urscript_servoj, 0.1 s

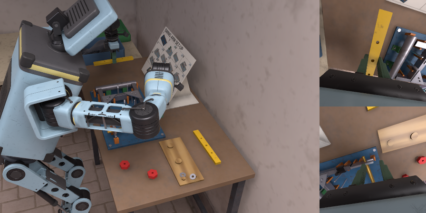R joints 124 40 -91 107 -84 91 70, 485 -170 141, -1 1 -100, -5 -100 -1, 38. L joints 111 75 -75 126 94 -98 52, 394 353 141, 0 1 -100, 3 -100 -1, 26. Torso joints 397. Base. Camera 96 -1270 1036, 27 76 -60, 95 -32 2
servoj([2.1614, 0.6977, -1.5896, 1.8626, -1.4634, 1.5911, 1.2201]) # right
rq_move(166) # right
servoj([1.9440, 1.3167, -1.3144, 2.1955, 1.6343, -1.7153, 0.9057]) # left
rq_move(195) # left
set_torso([0.397])
set_base([0.000, 0.000, 0.0000])

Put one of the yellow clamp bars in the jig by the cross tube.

servoj([2.1648, 0.7010, -1.6103, 1.6603, -1.4774, 1.5958, 1.4497]) # right
servoj([1.9470, 1.1649, -1.3067, 2.2635, 1.6485, -1.7245, 1.1167]) # left
rq_move(254) # left
